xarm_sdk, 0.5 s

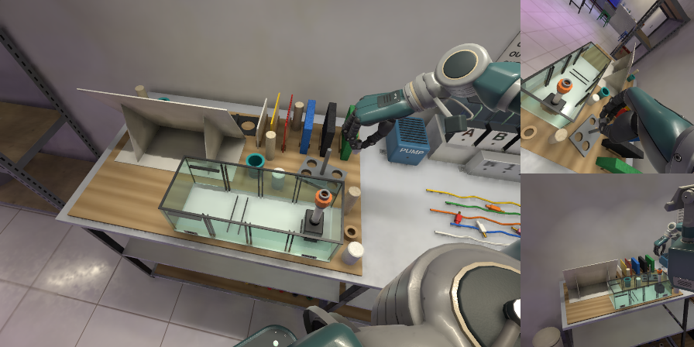R 361 -428 262, 7 2 -100, 62 78 5, 7, tips 15 35 124, 24 56 125, 5 59 126, -10 43 56, -22 42 51. Base. Head -28 54. Camera 115 -41 703, 51 -27 -81, -47 -88 0
arm.set_servo_cartesian([361.4, -427.7, 262.2, 176.9, 2.3, 141.2])
arm.set_gripper_position(66)
arm.move_thumb(15.2, 34.6, 123.8)
arm.move_index(23.6, 55.5, 124.8)
arm.move_middle(5.3, 58.6, 125.6)
arm.move_ring(-10.4, 43.2, 56.1)
arm.move_little(-22.0, 41.6, 51.0)
base.move(0.0, 0.0, 0.0)
head.move(-28.1, 54.4)

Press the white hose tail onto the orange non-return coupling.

arm.set_servo_cartesian([325.4, -346.0, 280.5, 176.7, 1.9, 161.9])
arm.set_gripper_position(0)
arm.move_thumb(15.2, 43.5, 121.8)
arm.move_index(23.1, 52.8, 123.9)
arm.move_middle(5.5, 48.6, 120.6)
arm.move_ring(-10.6, 43.5, 56.0)
arm.move_little(-21.5, 41.5, 51.4)
